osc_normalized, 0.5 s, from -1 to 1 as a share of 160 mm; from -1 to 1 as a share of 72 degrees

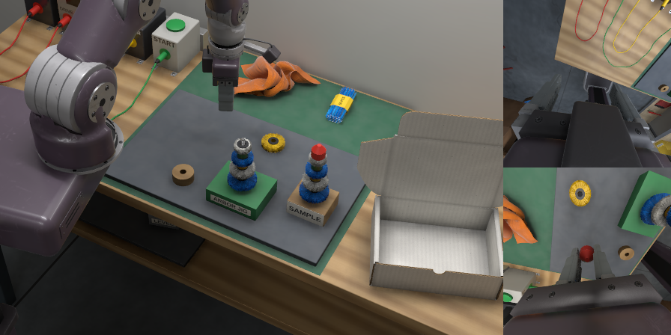R 467 -291 133, 1 0 -100, -97 -25 -1, 26. L 458 243 317, 0 0 -100, 0 -100 0, 94. Base. Camera -748 -676 1229, 68 18 -71, 29 -96 3

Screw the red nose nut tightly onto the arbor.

[-0.589, -0.271, 0.369, -0.003, -0.001, 0.172, 0.99, 0.000, 0.000, 0.000, 0.000, 0.000, 0.000, -1.00, 0.000, 0.000, 0.000]
